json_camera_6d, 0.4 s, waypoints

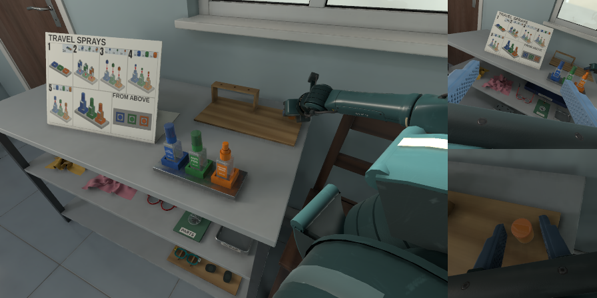R 245 -129 775, -2 0 100, 100 -2 2, 44. L -441 148 51, 6 -59 81, 100 1 -7, 110. Base. Head -41 40. Camera 430, 0 -77 -64
{"right": {"position": [0.245, -0.129, 0.775], "rotation": [-0.023, -1.000, 0.003, 1.000, -0.023, 0.021], "gripper": 0.044}, "left": {"position": [-0.441, 0.148, 0.051], "rotation": [-0.028, -0.809, -0.587, 0.998, 0.014, -0.066], "gripper": 0.110}, "base": [0.000, 0.000, 0.000], "head": [-0.721, 0.699]}

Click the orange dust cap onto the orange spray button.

{"right": {"position": [0.245, -0.129, 0.774], "rotation": [-0.022, -1.000, 0.002, 1.000, -0.022, 0.021], "gripper": 0.004}, "left": {"position": [-0.441, 0.148, 0.051], "rotation": [-0.028, -0.809, -0.587, 0.998, 0.014, -0.066], "gripper": 0.110}, "base": [0.000, 0.000, 0.000], "head": [-0.720, 0.699]}
